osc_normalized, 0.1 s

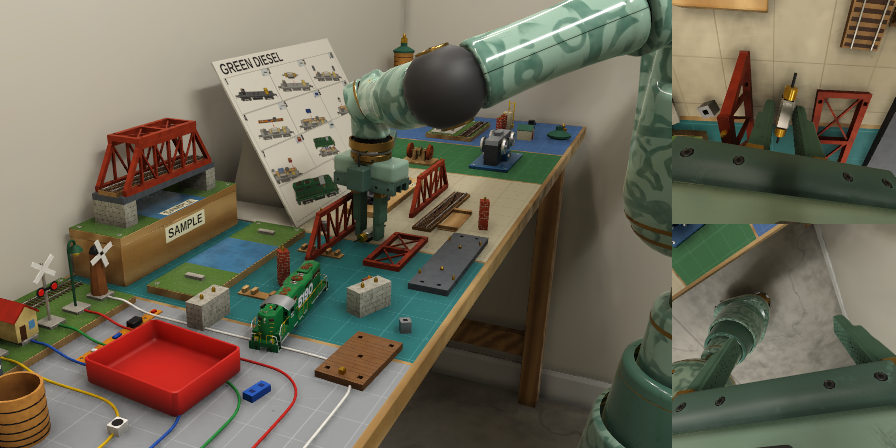R 296 -415 292, 0 0 -100, 0 -100 0, 110. L 447 320 14, 1 -1 -100, -100 -8 -1, 22. Base. Camera -207 1180 421, 61 -72 -34, -76 -65 0

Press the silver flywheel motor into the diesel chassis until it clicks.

[0.000, 0.000, 0.000, 0.000, 0.000, 0.000, -1.00, -0.006, 0.001, -0.004, 0.000, 0.000, 0.000, 0.59, 0.000, 0.000, 0.000]
